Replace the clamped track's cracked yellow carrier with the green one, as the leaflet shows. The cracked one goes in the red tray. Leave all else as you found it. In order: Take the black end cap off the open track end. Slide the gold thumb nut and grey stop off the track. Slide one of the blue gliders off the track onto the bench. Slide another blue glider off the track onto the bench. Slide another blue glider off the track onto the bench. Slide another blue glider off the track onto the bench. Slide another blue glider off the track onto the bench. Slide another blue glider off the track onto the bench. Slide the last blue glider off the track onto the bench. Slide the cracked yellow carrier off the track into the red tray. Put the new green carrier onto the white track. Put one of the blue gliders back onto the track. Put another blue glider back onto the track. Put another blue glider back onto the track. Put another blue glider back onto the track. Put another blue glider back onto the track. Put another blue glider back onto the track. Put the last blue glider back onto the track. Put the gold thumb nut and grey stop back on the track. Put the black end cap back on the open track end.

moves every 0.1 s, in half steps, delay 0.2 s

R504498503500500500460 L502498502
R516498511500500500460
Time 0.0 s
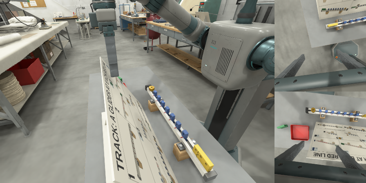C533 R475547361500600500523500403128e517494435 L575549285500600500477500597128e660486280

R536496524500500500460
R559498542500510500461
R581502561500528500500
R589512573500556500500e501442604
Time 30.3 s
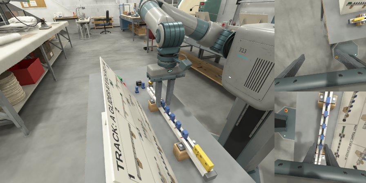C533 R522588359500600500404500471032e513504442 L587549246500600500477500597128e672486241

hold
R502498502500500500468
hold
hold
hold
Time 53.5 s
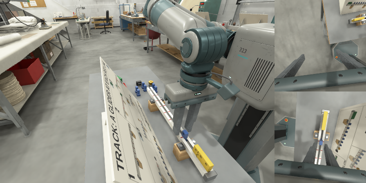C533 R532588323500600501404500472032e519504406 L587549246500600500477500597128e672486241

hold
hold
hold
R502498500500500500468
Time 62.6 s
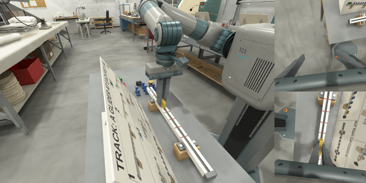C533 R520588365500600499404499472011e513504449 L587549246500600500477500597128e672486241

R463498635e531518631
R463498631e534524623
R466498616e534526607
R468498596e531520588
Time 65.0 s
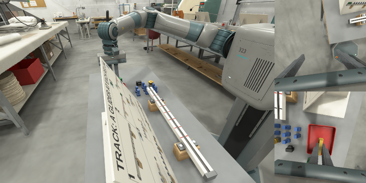C533 R466592405500600500404500472011e514517475 L587549246500600500477500597128e672486241

R502528502
R504514503
hold
R502502500
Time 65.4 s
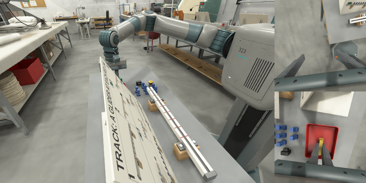C533 R466599405500600500404500472011e513521475 L587549246500600500477500597128e672486241

hold
hold
R502502502498500500523
hold
hold
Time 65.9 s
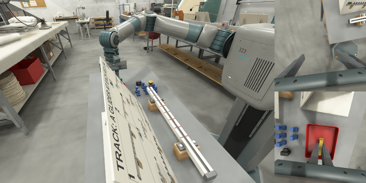C533 R466599405500600500404500472011e513521475 L587549246500600500477500597128e672486241

hold
R502496500
hold
hold
hold
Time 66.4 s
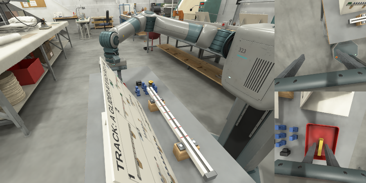C533 R466600405500600499404500472034e513522476 L587549246500600500477500597128e672486241

R502476502
R501456506500498500500
R500442531500490500500
R499448563500480500500e522478541
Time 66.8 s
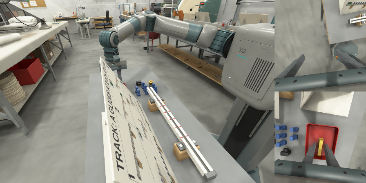C533 R466598405500600499404500472034e513522476 L587549246500600500477500597128e672486241

R499468594500470500500
R500488610500462500500
R501502616500458500500
R499506616500458500500
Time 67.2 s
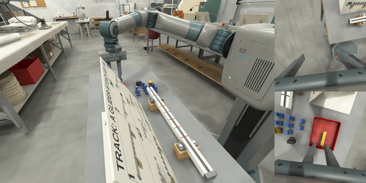C533 R466590415500600499408500460034e517518482 L587549246500600500477500597128e672486241

R498506600502464500500
R500504580502470500500
R501502547
hold
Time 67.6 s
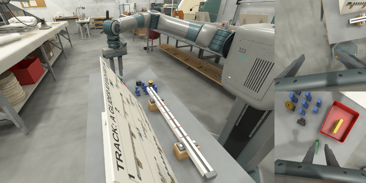C533 R465591433500600499420499440034e523521496 L587549247500600500477500597128e672486241

hold
hold
R502516500
R502532502500502500500e496506497
R502546502500504498500e495514497
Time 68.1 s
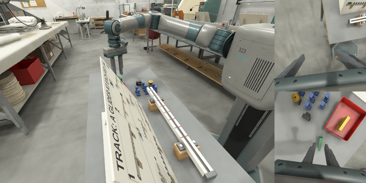C533 R465592438500600500423500436034e525523499 L587549247500600500477500597128e672486241

R502546502
R502532500500504500500
hold
hold
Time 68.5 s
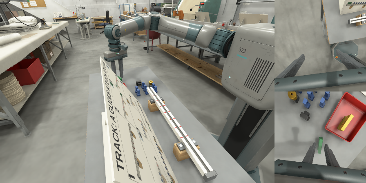C533 R465598438500600500422500437034e524524499 L587549247500600500477500597128e672486241

hold
R502498500500500500466
hold
hold
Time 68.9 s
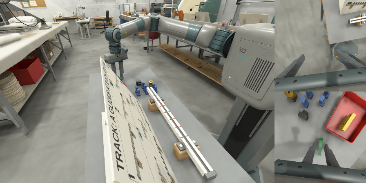C533 R465600438500600500422500438034e524525499 L587549247500600500477500597128e672486241

hold
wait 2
R502472502
R506446499
R530426482500506500500
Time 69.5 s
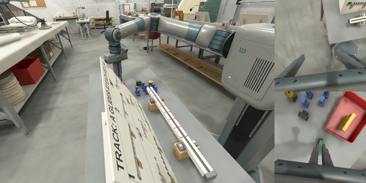C533 R465600438500600500422500438011e524525499 L587549247500600500477500597128e672486241

R559428459500514500500
R590450437500522500500e507464495
R607474424500526500500e506468493
R618492420500530498500e500472488
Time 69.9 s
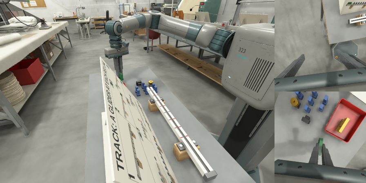C533 R469591435500600500420500440011e525521499 L587549247500600500477500597128e672486241

R621498418498532498500e494476478
R621500416498532498500e489474471
R619500418498532498500
R606500421498526498500
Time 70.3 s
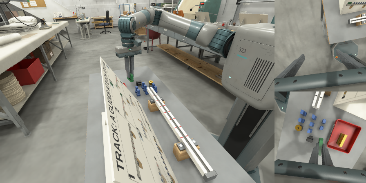C533 R487588422499600501411500454011e526516498 L587549247500600500477500597128e672486241

R585500432498520498500
R555500448498512498500
R529500465
R513500476
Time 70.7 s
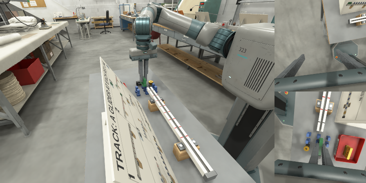C533 R505588409500600501405500469011e523511491 L587549246500600500477500597128e672486241

R508500481
hold
R503498495
hold
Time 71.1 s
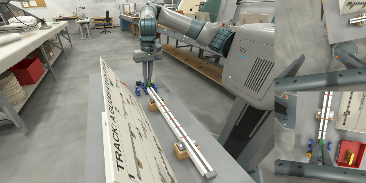C533 R509588403501600500404501472011e521510486 L587549246500600500477500597128e672486241

hold
hold
R508498479e494490478
R515498454e485484452
R526498420500500502500e475478420
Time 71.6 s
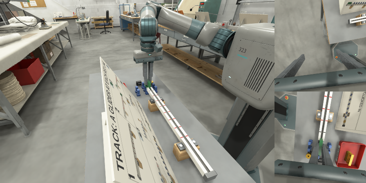C533 R509588402501600500404501471011e521510486 L587549246500600500477500597128e672486241

R533498397e468482396
R539498379e467482379
R539498375e473484372
R539498375e479484369
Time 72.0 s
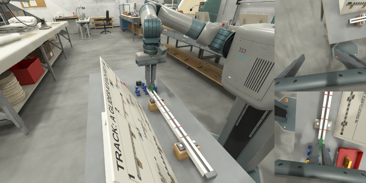C533 R512588391500600500404500471011e518507475 L587549247500600500477500597128e672486241

R539498375e486488369
R540498373e490492367
R539498375e496496369
R539498375e504496370
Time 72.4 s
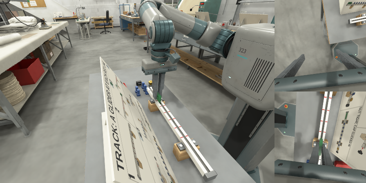C533 R518588370500600501404500471011e514504453 L587549246500600500477500597128e672486241

R539498375
R539498375
R540498373
R539498375
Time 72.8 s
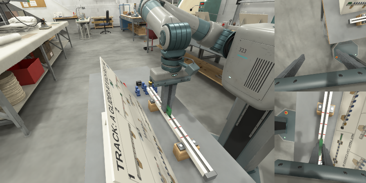C533 R525588348500600501404500472011e514503431 L587549246500600500477500597128e672486241

R539498375
R539498375
R537498377
R535498387e547516389
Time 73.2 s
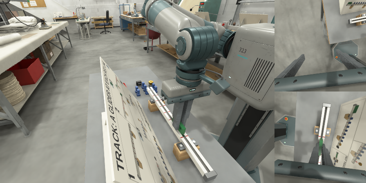C533 R531588327500600501404500472011e518505409 L587549246500600500477500597128e672486241

R532498402e546514405
R522498431e536510432
R515498458
R508498481
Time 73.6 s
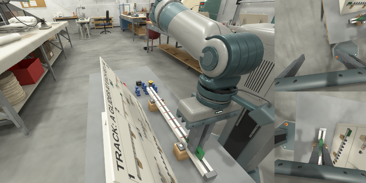C533 R537588307500600501404501472011e525507390 L587549246500600500477500597128e672486241

hold
hold
hold
R502498502500500500523
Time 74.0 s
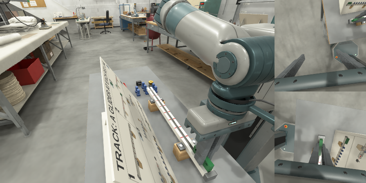C533 R539588301500600500404500472011e528508385 L587549246500600500477500597128e672486241

hold
hold
hold
hold
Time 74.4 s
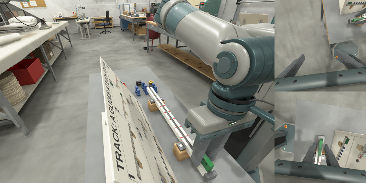C533 R539588301500600500404500472034e528508385 L587549246500600500477500597128e672486241

hold
R494496527
R485494556500500500497
R473494593
R466494618
R463496633
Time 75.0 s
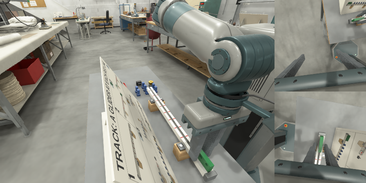C533 R537588306500600500404500471031e526507388 L587549246500600500477500597128e672486241

R462496639
R462498639e464486629
R462498639
R462500639
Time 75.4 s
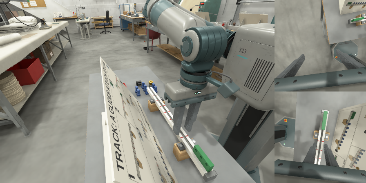C533 R531588327500600499404499471031e518505408 L587549247500600500477500597128e672486241

R462498639
R462498639
R462498639e495506636
R462500639e503506635
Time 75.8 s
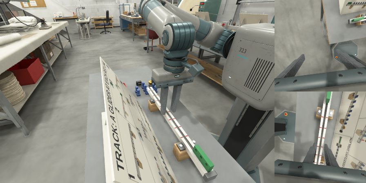C533 R524588350500600499404500471031e514503431 L587549246500600500477500597128e672486241

R462500639e511508639
R462500639
R462500639
R462504637
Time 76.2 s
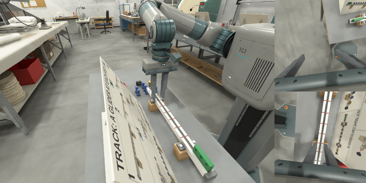C533 R517588373500600499404500471031e514504455 L587549246500600500477500597128e672486241

R463512631e532530625
R469522612e529530600
R479528585e522526572
R488522549
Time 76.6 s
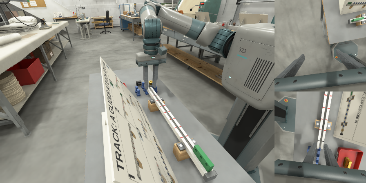C533 R511589396500600499404500472031e518509478 L587549246500600500477500597128e672486241

hold
hold
hold
R502498502
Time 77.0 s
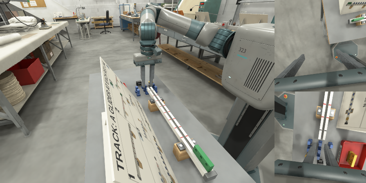C533 R508593404500600500404500472031e521512488 L587549247500600500477500597128e672486241

hold
R502506502
R500522502
R500536502
R500544502
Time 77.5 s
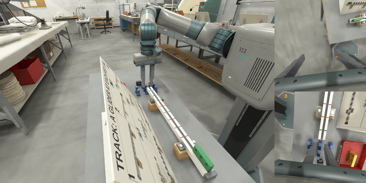C533 R508593404500600500404500472031e521512487 L587549246500600500477500597128e672486241

R502536502
hold
hold
hold
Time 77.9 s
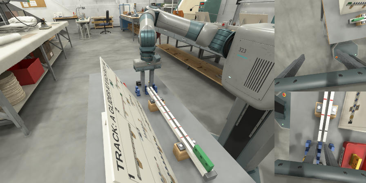C533 R508600404500600500404500471031e520516487 L587549246500600500477500597128e672486241

hold
R502500500500500500469
hold
hold
R502498502
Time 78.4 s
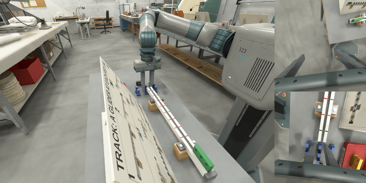C533 R508600404500600500404500472023e519516487 L587549246500600500477500597128e672486241

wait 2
R502474500
R502450498
R505430487e508460489
R509430477
